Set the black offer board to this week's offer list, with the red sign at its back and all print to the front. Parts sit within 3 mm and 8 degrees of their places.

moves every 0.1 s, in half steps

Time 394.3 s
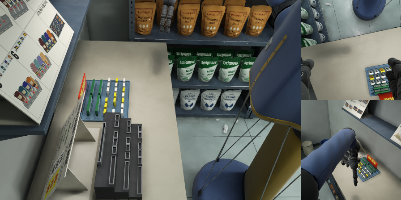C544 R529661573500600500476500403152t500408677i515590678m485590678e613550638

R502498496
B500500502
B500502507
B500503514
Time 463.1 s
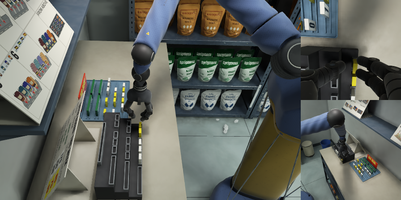C544 R491727460497600500600503501022t500477677i515522678m485521678e540565524

R436506591500500497500
R434512592
R441514587
R446512581502500499500
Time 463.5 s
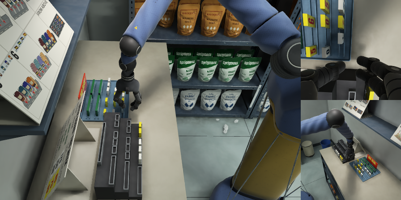C544 R478730479499600500600501501022t500477677i515522678m485521678e542564526

R457514565
R466518548501500502500e483526498
R482524526e483530500
R494526509
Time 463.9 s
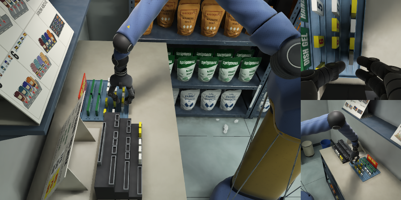C544 R471734491500600500600500501022t500477677i515522678m485521678e540567526

R500516500
hold
hold
hold
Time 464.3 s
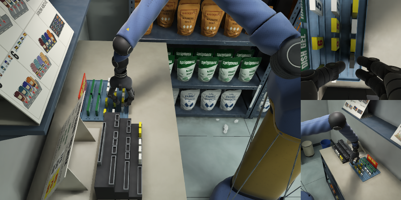C544 R470737491499600500600501501022t500477677i515522678m485521678e539569525

hold
hold
R503514498
R503528498
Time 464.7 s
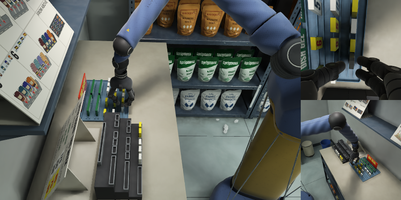C544 R471739491499600500600501501022t500477677i515522678m485521678e538569525

R503528498
R502518499
R503508500
hold
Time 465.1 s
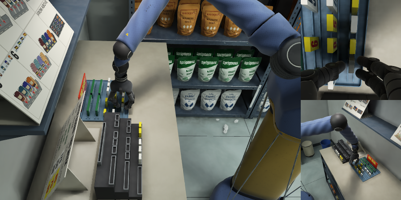C544 R471743491499600500600501501022t500477677i515522678m485521678e536572524

hold
hold
Rt500504500i500496500m500495500
Rt500505500i500495500
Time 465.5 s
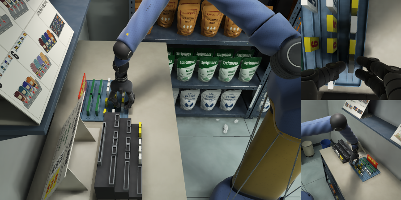C544 R471743491499600500600501501018t500479677i515520678m485519678e536572524

Rt500505500m500494500
Rt500505500i500495500m500494500
Rt500505500i500495500m500494500
Rt500501500i500495500m500499500
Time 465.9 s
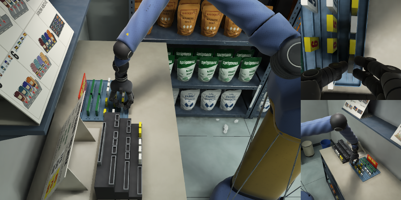C544 R471743491499600500600501501009t500483677i515515678m485514679e536572524

Rt500502499i500499500m500497499
Rt500505497i500497498m500495497
Rt500509496i500496497m500493497
Ri500495497
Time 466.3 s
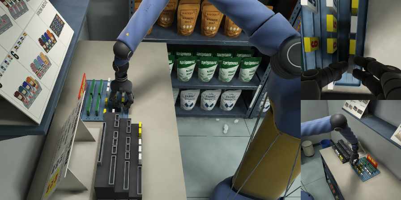C544 R471743491499600500600501501008t500484676i515515678m485514678e536572524

R502494499i500495498
R502476496
R504456495
R512440479e518478507
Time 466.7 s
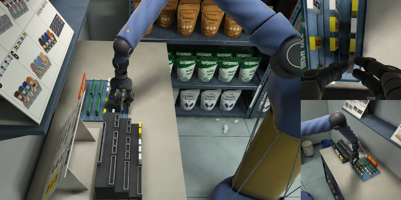C544 R471737490499600500600501501008t500484676i515515677m485514678e538569525

R520436457498500504500
R529436436496500505500
R537442420496500505500
R540450410496500508500
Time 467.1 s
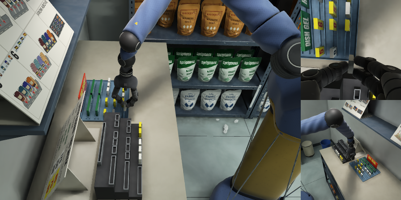C544 R477724476494600498600506501008t500484676i515515678m485514678e544563527

R541454404494500509500e508496504
R538458404494500509500e502502503
R535462401494500509500e493506498
R530468397494500509500e483512490
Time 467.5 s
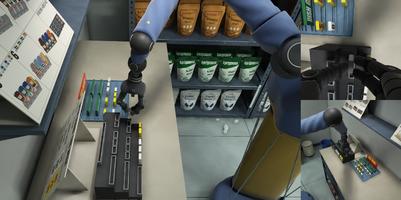C544 R484716455487599495599513501008t500484676i515515678m485514678e546561528

R526472395494500509500e472518483
R520478390494500509500e462526479
R513484390494502509500
R505492386494500509500
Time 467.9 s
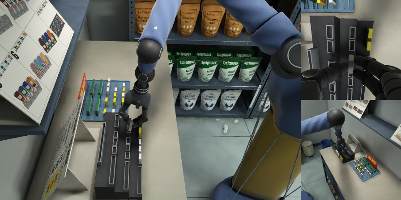C544 R486712433480598492598520499008t500484676i515515678m485514678e539564523

R500496390496500508500
R498504394496500508500
R498510404
R500522427498500504500
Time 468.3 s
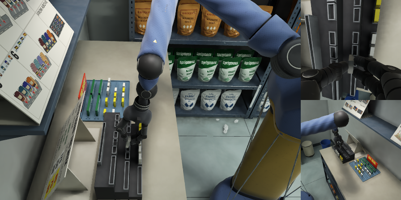C544 R485714412476597490597524499008t500484676i515515678m485514678e526573513

R500530450
R502532473
R503526490
R504514502
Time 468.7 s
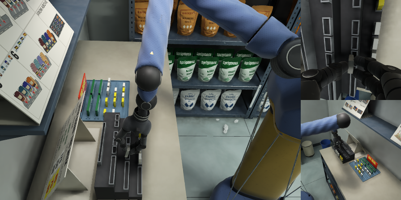C544 R485721407475596489597525499008t500484676i515515678m485514678e519580507

hold
hold
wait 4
R504496502
hold
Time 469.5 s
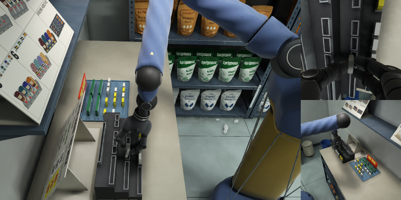C544 R485721407475596489597525499008t500484676i515515678m485514678e519580507

hold
hold
R504506502500498503500e497510500
R507514502499496506500e496512498
R510510503501496504500e498508504
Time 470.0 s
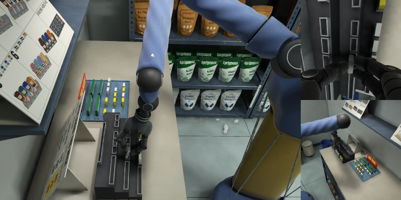C544 R485723407473596489596527501008t500484676i515515678m485514678e519581507

R509502506e500504503
R509498506e501498502
R506498505500500497500e501498502
R500500503502498489500
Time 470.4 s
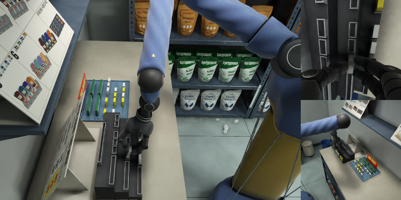C544 R487724408475596489597526501008t500484676i515515678m485514678e519581507

R493502500506498481500
R489504496509498476500
R488506491512498476500
R490506493512500479500
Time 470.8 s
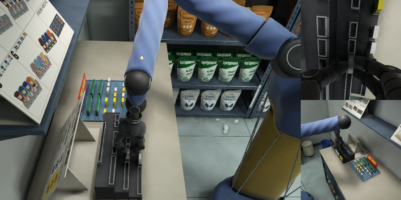C544 R484725407491599495599509504008t500484676i515515678m485514678e516584504

R492504493508500484500
R498500497506500491500
hold
hold
